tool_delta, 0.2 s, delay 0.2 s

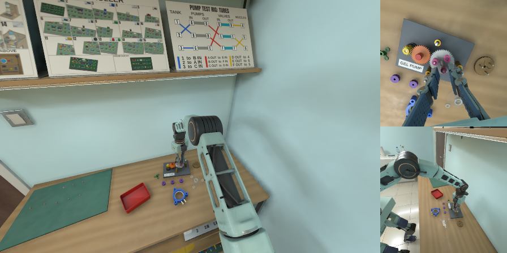R -65 668 627, 0 100 0, 73 0 68, 22. Base. Camera 1535, 0 52 85, 100 0 0

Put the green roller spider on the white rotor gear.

R516465456500500485500
